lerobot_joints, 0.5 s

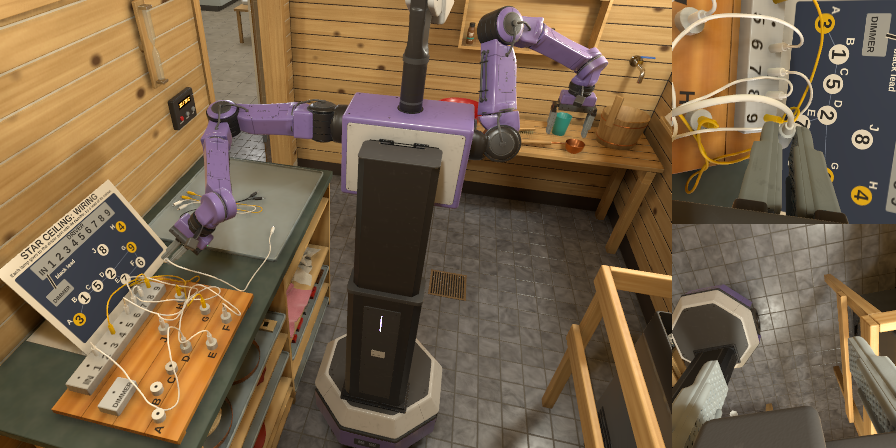R joints 156 -15 -54 116 52 -77 -43, 348 -472 361, 0 0 -100, 0 -100 0, 94. L joints 84 94 -70 111 -69 98 -63, -346 555 201, -29 65 -70, 8 75 66, 11. Torso joints 837. Base. Camera -1115 -86 1023, 76 19 -62, 24 -97 1
{"right_j1.pos": 156.3, "right_j2.pos": -14.9, "right_j3.pos": -54.5, "right_j4.pos": 115.8, "right_j5.pos": 52.4, "right_j6.pos": -76.7, "right_j7.pos": -43.2, "right_grip.pos": 100, "left_j1.pos": 83.9, "left_j2.pos": 94.2, "left_j3.pos": -69.8, "left_j4.pos": 110.9, "left_j5.pos": -69.4, "left_j6.pos": 98.3, "left_j7.pos": -63.1, "left_grip.pos": 11, "t1.pos": 836.8, "forward.pos": 0.0, "left.pos": 0.0, "turn_left.pos": 0.0}

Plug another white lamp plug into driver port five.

{"right_j1.pos": 156.3, "right_j2.pos": -15.0, "right_j3.pos": -54.5, "right_j4.pos": 115.8, "right_j5.pos": 52.4, "right_j6.pos": -76.7, "right_j7.pos": -43.2, "right_grip.pos": 100, "left_j1.pos": 87.7, "left_j2.pos": 104.4, "left_j3.pos": -69.2, "left_j4.pos": 95.2, "left_j5.pos": -64.6, "left_j6.pos": 86.3, "left_j7.pos": -99.5, "left_grip.pos": 0, "t1.pos": 836.8, "forward.pos": 0.0, "left.pos": 0.0, "turn_left.pos": 0.0}
